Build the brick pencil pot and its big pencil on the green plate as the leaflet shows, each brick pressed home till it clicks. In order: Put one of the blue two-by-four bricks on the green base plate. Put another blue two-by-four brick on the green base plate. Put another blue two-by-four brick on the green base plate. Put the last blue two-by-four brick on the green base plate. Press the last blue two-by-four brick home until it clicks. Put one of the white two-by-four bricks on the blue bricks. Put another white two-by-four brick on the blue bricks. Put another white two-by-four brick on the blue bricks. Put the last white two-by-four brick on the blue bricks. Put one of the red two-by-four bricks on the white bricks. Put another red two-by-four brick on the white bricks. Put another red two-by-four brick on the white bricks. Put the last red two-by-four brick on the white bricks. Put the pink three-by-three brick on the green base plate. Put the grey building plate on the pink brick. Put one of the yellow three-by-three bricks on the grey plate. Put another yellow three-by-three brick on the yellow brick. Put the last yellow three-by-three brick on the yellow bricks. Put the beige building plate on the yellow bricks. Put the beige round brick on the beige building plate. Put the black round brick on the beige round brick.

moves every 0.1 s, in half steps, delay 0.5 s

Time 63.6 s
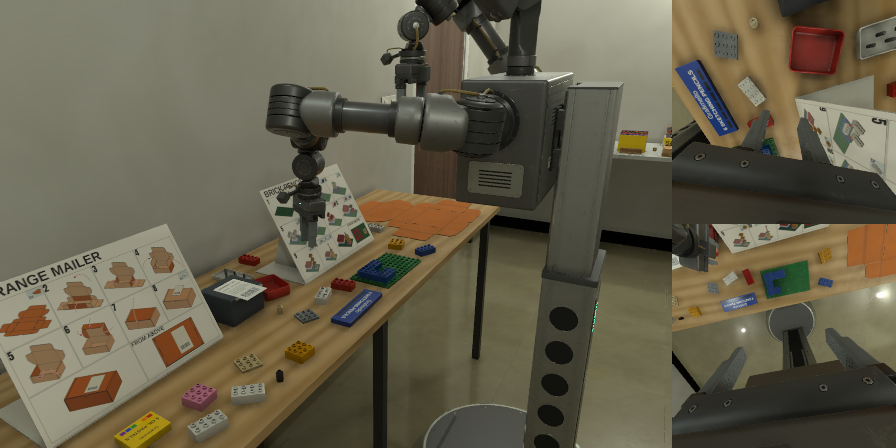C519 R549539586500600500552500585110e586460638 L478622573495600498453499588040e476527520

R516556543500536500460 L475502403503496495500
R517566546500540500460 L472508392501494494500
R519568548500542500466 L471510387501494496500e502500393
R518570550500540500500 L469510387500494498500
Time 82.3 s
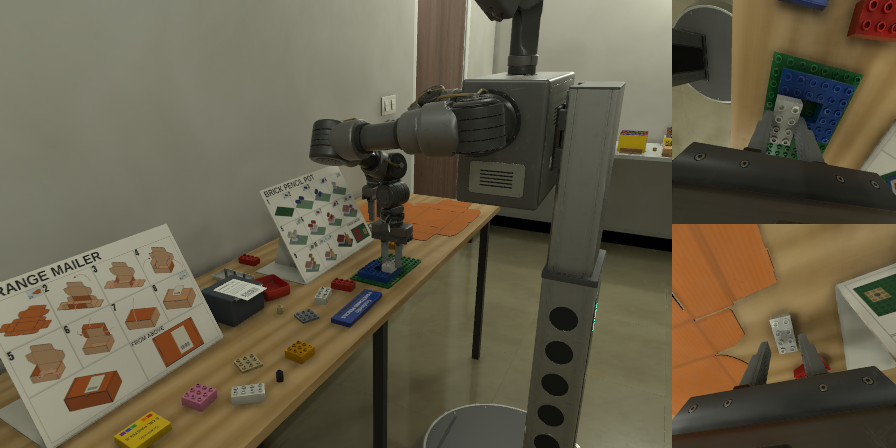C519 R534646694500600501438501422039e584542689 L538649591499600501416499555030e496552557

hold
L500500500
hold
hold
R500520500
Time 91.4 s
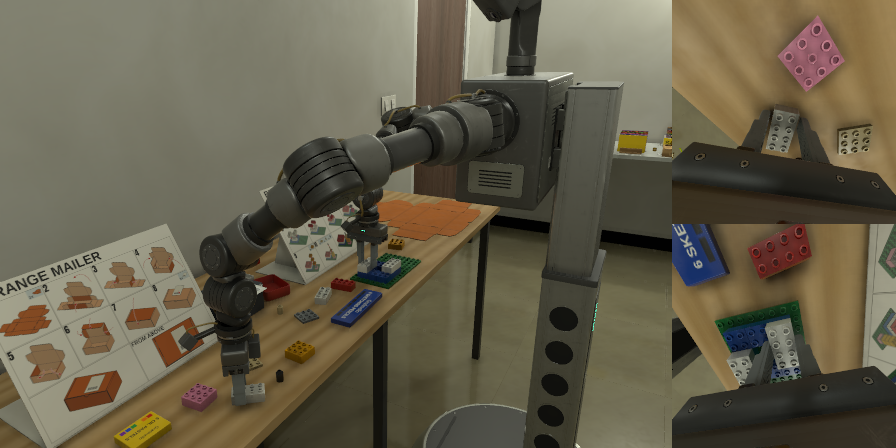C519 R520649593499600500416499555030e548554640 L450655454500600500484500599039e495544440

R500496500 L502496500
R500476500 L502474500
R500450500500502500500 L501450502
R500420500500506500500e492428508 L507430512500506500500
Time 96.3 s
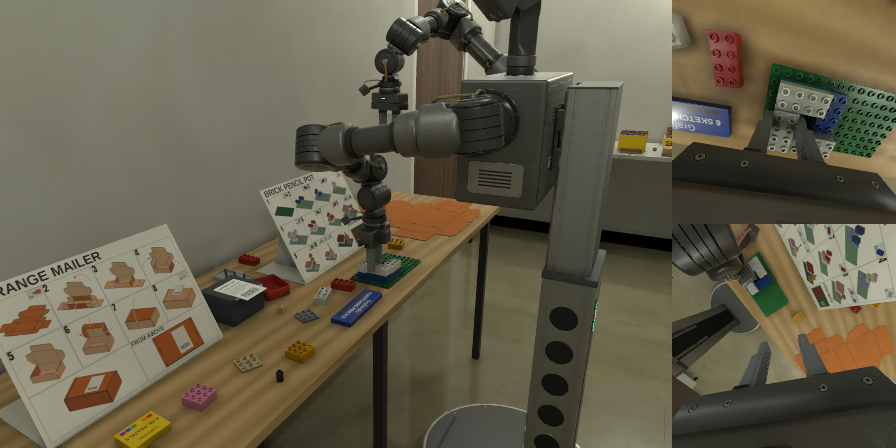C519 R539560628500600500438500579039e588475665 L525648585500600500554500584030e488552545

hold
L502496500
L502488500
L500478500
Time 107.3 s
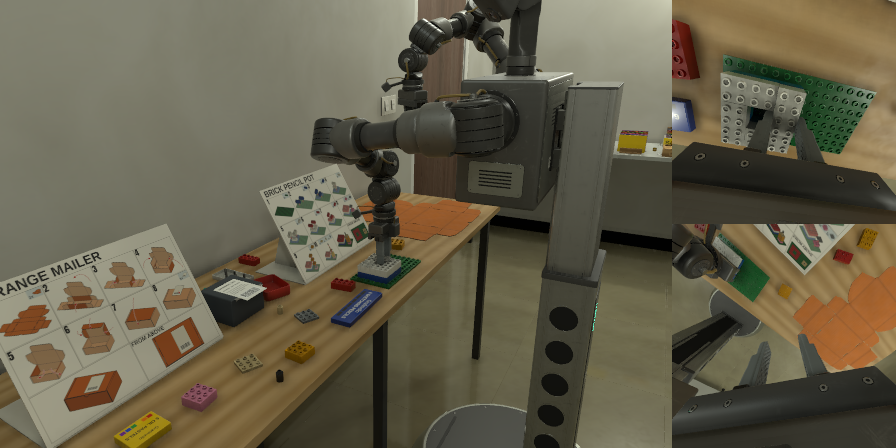C519 R559560651500600500465500594039e613476680 L533648599500600500554500584030e497550559

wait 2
L498500500
hold
L500494498
L500484500
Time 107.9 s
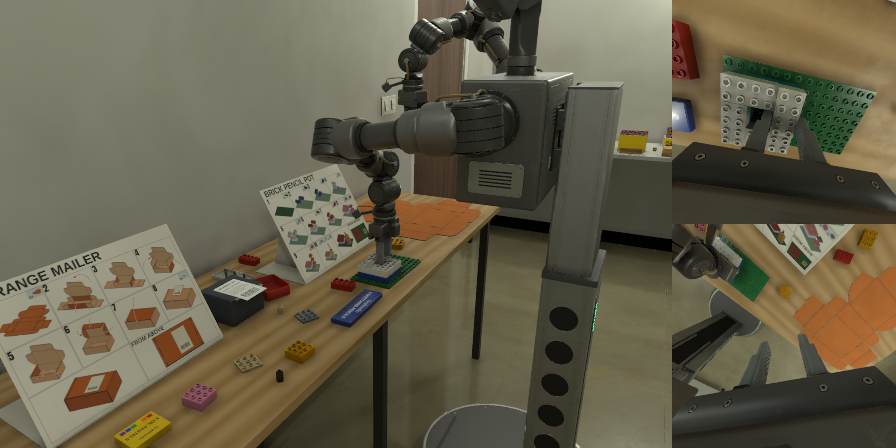C519 R559560651500600500465500594039e613476680 L533649599500600500554500584041e497551559

L500474500
L500466500
L500470500
L500482500
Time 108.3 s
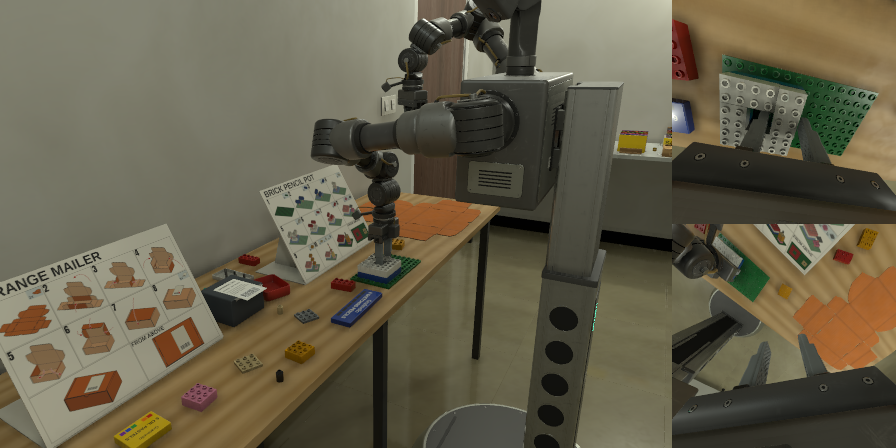C519 R559560651500600500465500594039e613476680 L533649599500600500554500584041e497550559

hold
hold
hold
L495500505500500500460
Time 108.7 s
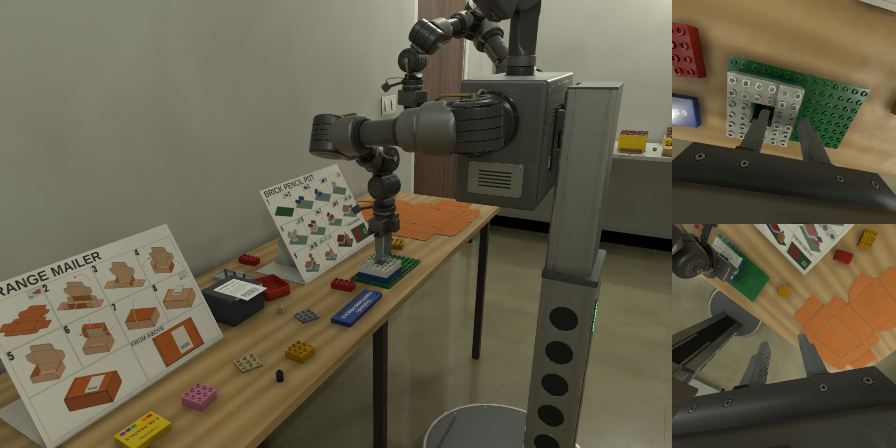C519 R559560651500600500465500594039e613476680 L533643599499600500554500584041e496546559

L488500507
L485504509
L488506507
L493510504
L498512501
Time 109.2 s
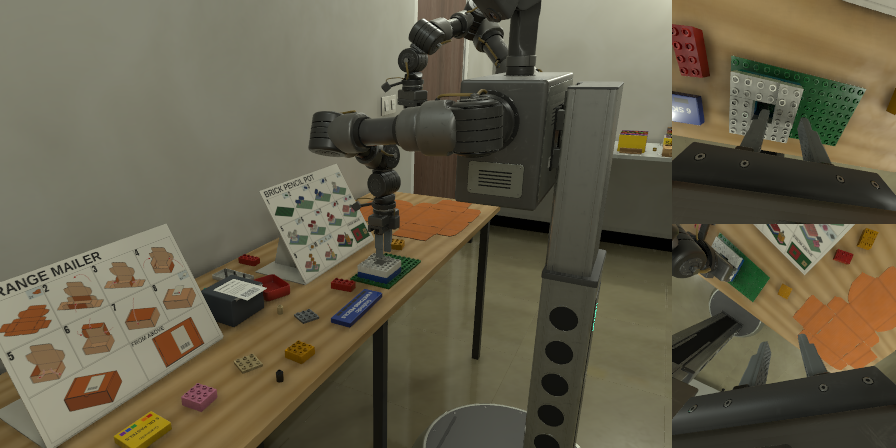C519 R559560651500600500465500594039e613476680 L532642599500600500554500584041e496546559

L500518500
L500522500
L500528500
L500532500
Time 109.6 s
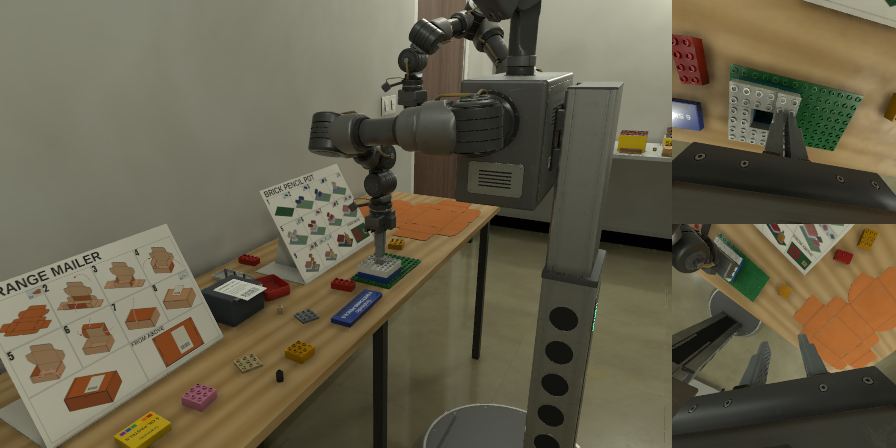C519 R559560651500600500465500594039e613476680 L530643600500600500554500584000e496546559

hold
hold
L500516500
L500506500
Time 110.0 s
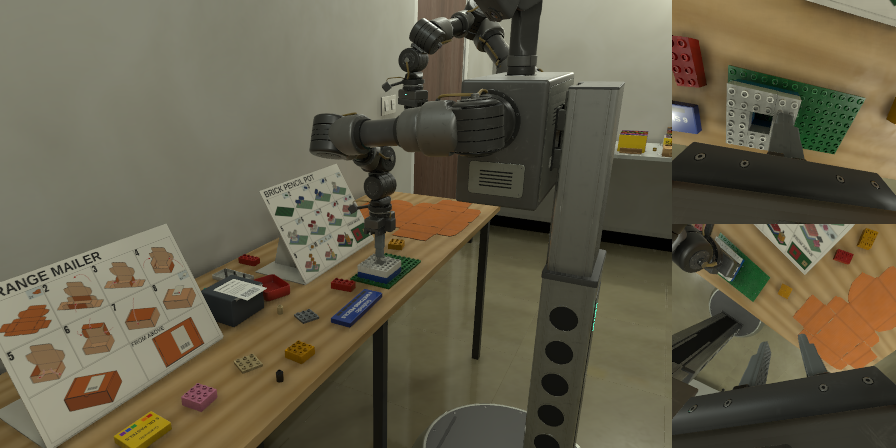C519 R560560650500600500465500594039e613476680 L530645600499600500554500584000e496548559

L500502500
hold
hold
hold
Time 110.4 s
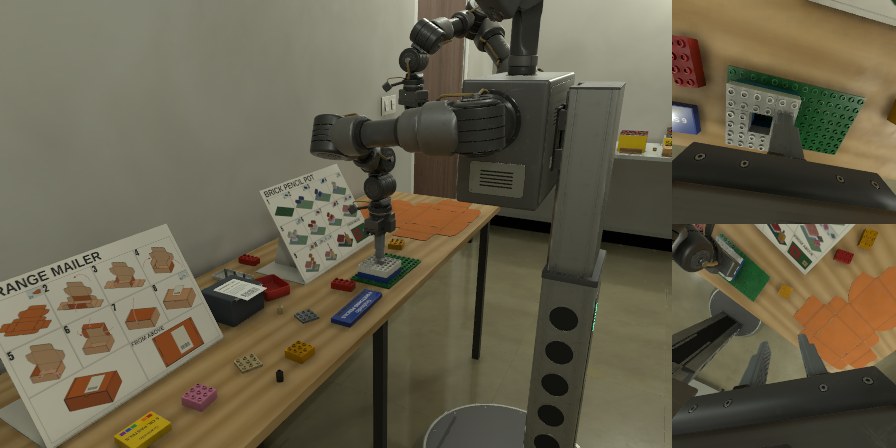C519 R560560651500600500465500594039e613476680 L530645600500600500554500584000e496548559

hold
L490488489500500500539
L477476478500498500500
L454474455500494500500
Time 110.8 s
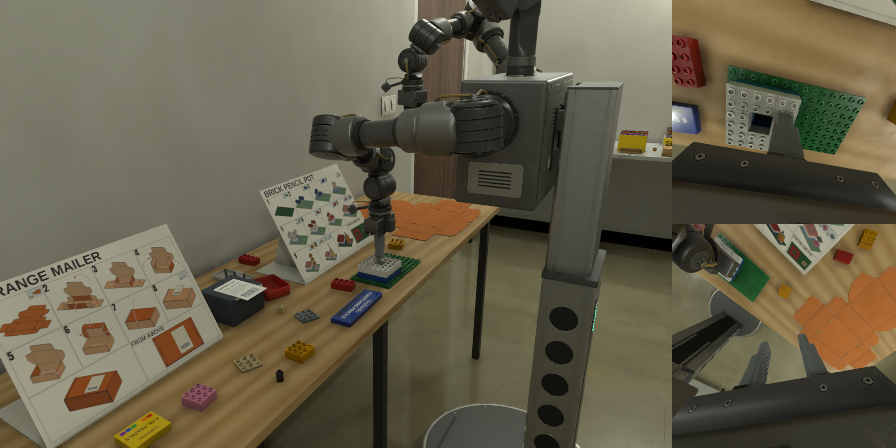C519 R559560651500600500465500594039e613476680 L530645600500600500554500584000e496548559

L434484436500490500500e448478427
L420492424500490500500e444482412
L415498421500490500500e447484406
L419506422500490500500e455490408
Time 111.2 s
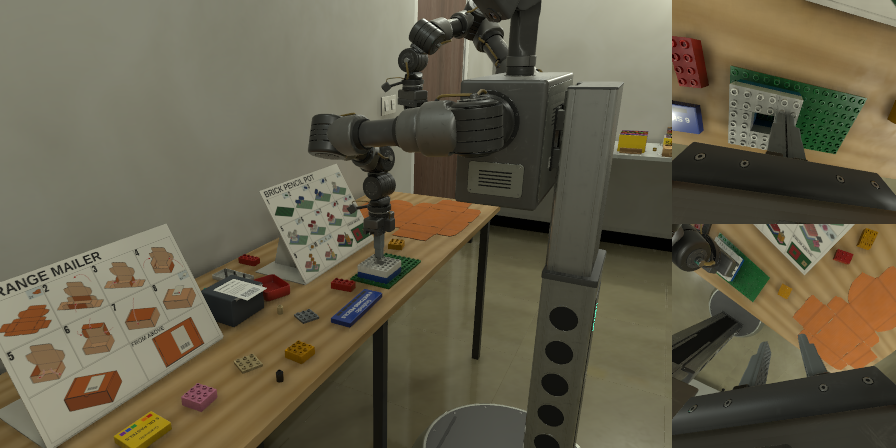C519 R559560651500600500465500594039e613476680 L528643599500600500554500584015e494546557

L427512430500490500500
L451522450500492500500
L472530472
L488522489500498500500
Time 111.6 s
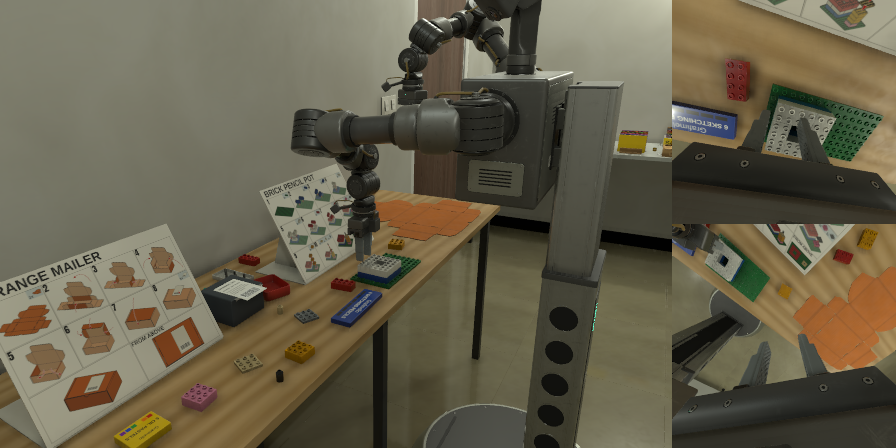C519 R559560651500600500465500594039e613476681 L513641585500600500548500588039e484542541

hold
hold
hold
hold
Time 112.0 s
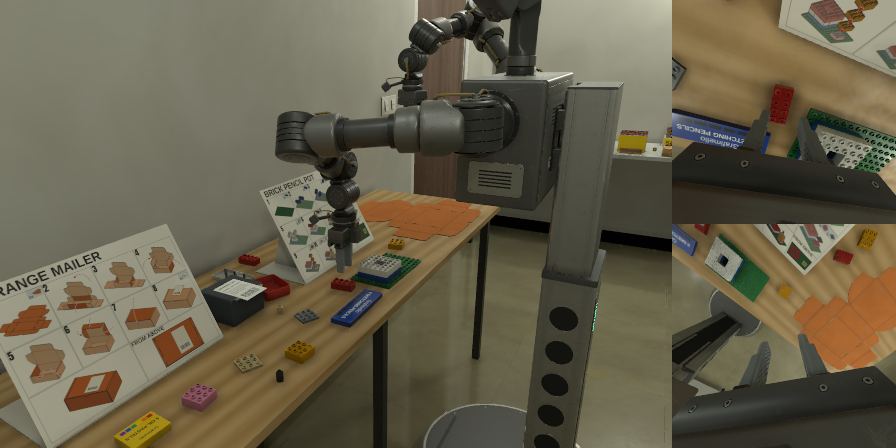C519 R559560651500600500465500594039e613476680 L502645574500600500543500590039e479544528

L500520500
L501540502
L502548500
L502542500
L500526500
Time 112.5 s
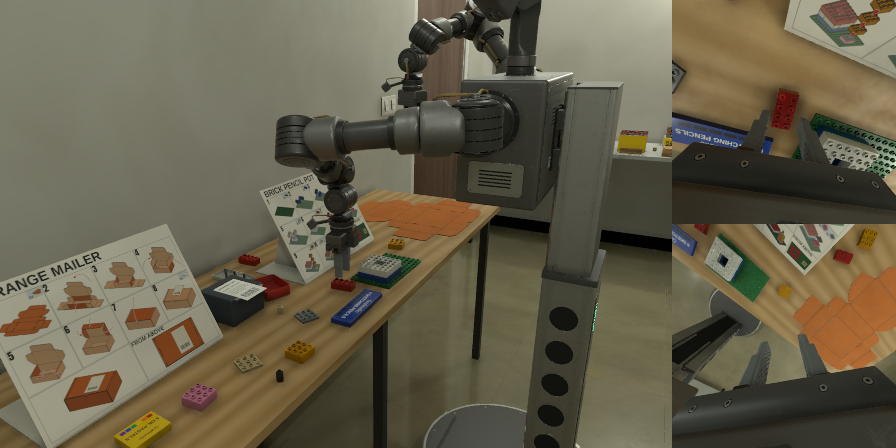C519 R559560651500600500465500594039e613476680 L502646574500600500543500590039e478545527

hold
hold
hold
L500500500500500500461
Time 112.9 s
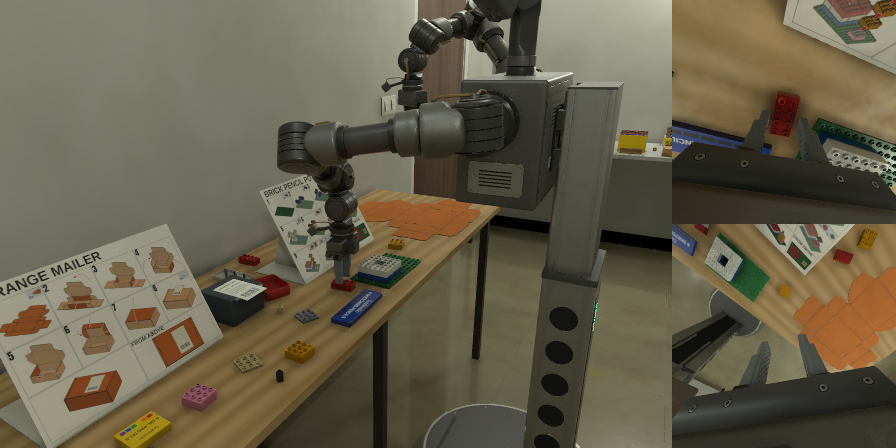C519 R559560651500600500465500594039e613476680 L502654574500600500543500590039e480551528

hold
hold
hold
hold
hold
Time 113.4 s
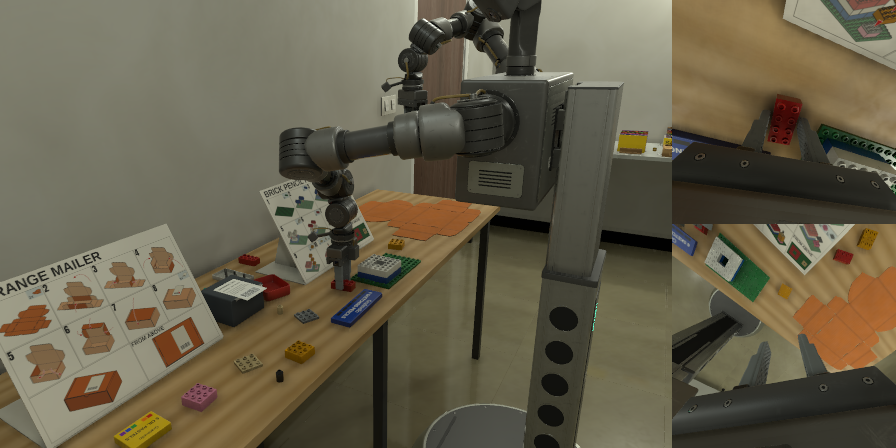C519 R559560651500600500465500594039e613476680 L502655574500600500543500590039e480552528

L500486500
L500464500
L500448500500492500500
L500446500500480500500
L500450500498468500500
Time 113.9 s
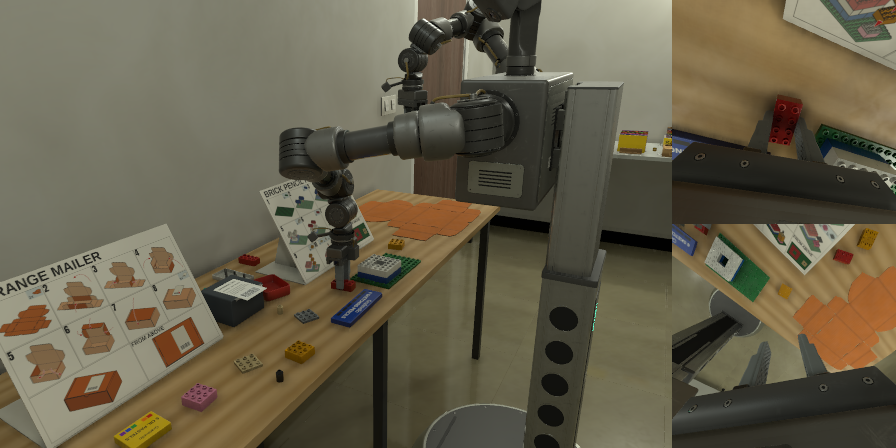C519 R559560651500600500465500594039e613476680 L502655574500600500543500590030e480552528

L500452500498462500500
L500454500500460500500
L504456501500460500500e497466497
L514464503500460500500e500476506
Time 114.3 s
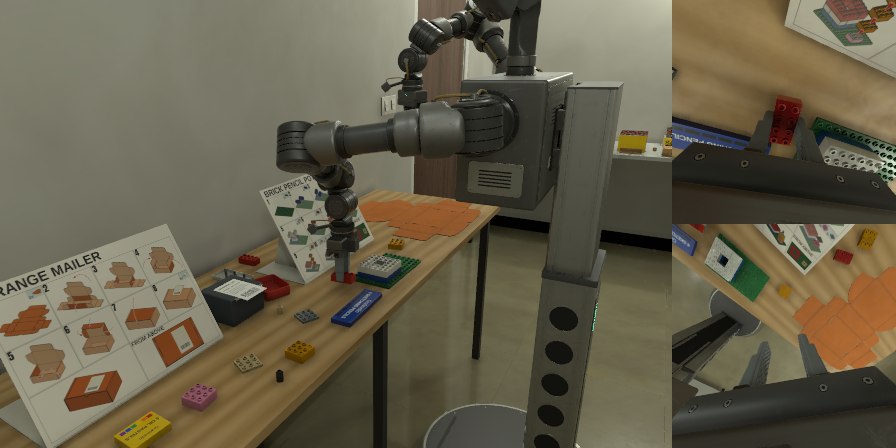C519 R559560651500600500465500594039e613476680 L502647574500600500537500593030e479546527

L529476509500460500500e504490516
L540490512500460500500
L544500513500460500500
L544502515500460500500e514504536
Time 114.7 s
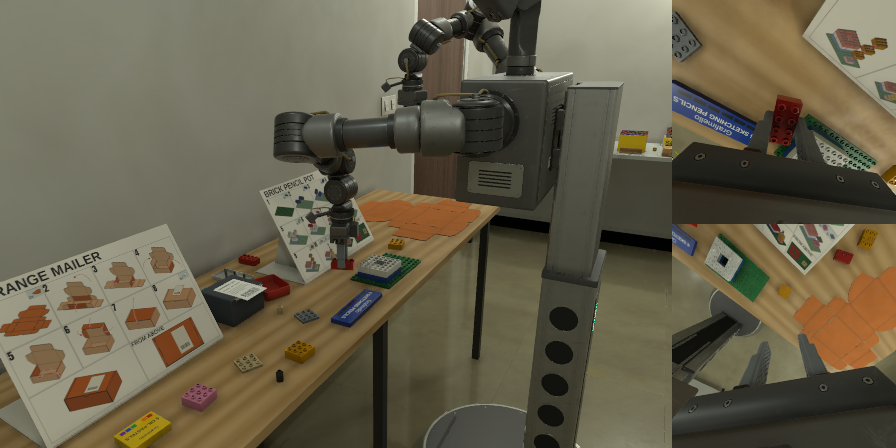C519 R559560651500600500465500594039e613476680 L502636574500600500507500600030e478541526

L544504515500460500500e516490543
L544504515500460500500e516494541
L546506514500460498500e517508537
L544506513500460498500e516514533
